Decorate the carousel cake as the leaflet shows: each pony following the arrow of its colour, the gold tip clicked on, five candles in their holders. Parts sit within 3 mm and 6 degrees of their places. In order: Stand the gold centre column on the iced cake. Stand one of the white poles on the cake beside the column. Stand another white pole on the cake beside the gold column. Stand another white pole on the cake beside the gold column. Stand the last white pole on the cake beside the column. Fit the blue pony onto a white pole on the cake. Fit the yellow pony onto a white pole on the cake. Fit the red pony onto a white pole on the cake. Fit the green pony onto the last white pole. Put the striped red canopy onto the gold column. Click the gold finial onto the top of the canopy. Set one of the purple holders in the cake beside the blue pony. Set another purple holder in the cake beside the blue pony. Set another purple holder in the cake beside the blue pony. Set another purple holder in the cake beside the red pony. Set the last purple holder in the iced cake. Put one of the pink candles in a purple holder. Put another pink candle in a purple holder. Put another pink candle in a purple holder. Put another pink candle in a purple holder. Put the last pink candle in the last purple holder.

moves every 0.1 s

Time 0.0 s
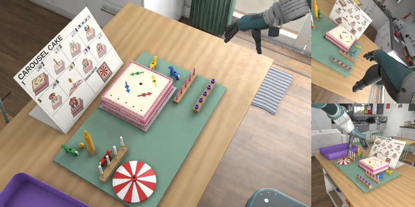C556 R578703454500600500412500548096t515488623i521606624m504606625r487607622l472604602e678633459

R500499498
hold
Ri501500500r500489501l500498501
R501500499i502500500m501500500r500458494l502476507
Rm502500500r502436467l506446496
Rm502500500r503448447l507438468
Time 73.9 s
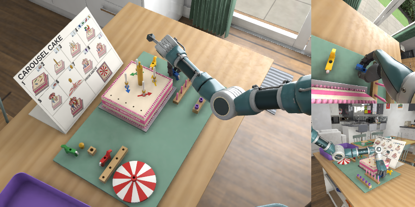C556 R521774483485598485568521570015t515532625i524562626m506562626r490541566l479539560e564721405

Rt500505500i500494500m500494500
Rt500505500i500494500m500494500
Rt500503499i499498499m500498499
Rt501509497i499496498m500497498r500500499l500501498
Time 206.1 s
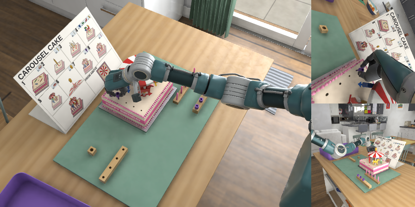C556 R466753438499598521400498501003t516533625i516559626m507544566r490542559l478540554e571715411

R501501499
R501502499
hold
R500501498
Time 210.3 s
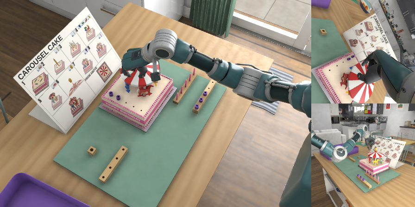C556 R486728442500598521400498509014t515526624i515568625m506543574r490540566l479539559e584716421

R554509507500506499500
R553510507499506499500
R553511508499506499500
R553510508500506499500
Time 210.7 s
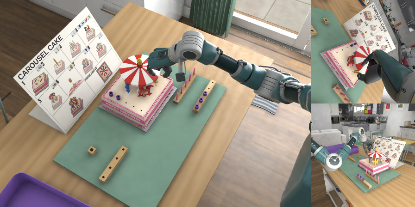C556 R508732446502598521402499517014t515526624i515568625m507543574r490540566l479539559e604722423

R553510508500506499500
R553510508500506499500
R553511508500506499500e550503495
R551516507500506499500
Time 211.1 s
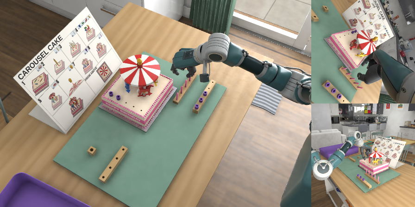C556 R530737450504598521403499526014t515526624i515568625m507543574r490540566l479539559e626724423

R548522506500505499500
R542530506500505499500
R535538505500504499500
R526543503500503499500
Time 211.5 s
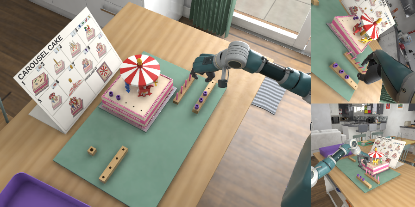C556 R548749453507598520405500533014t515526624i515568625m507543574r490540566l479539559e644724417

R516542501
R509536499500501500500
R504527499
R502517499
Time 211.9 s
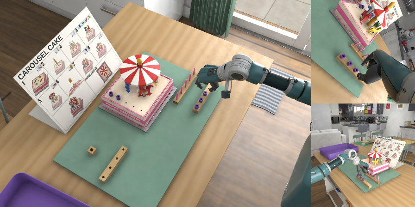C556 R553764454507598519406500534014t515526624i515568625m507543574r490540566l479539559e650727411

hold
hold
hold
hold
R500505498
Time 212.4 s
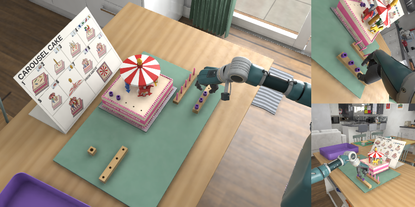C556 R553766454507598519406500534014t515526624i515568625m507543574r490540566l479539559e650727410

R500511498
R500512498
R500509499
R500505499
